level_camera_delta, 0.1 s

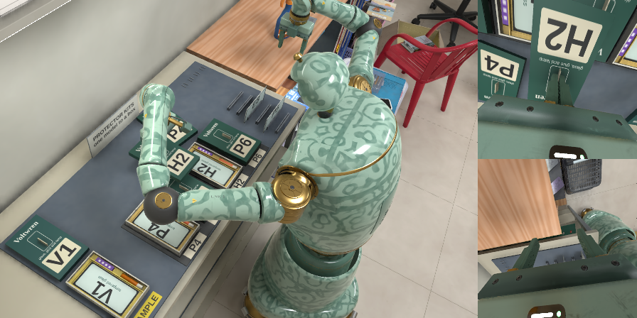R 293 925 1268, 0 100 0, 87 0 -49, 75. L -136 985 795, -1 100 0, -49 -1 -87, 1. Base. Camera 1898, 8 78 62, 99 -11 0

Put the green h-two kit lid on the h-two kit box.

R500500500 L551502519500500499499 B500500500
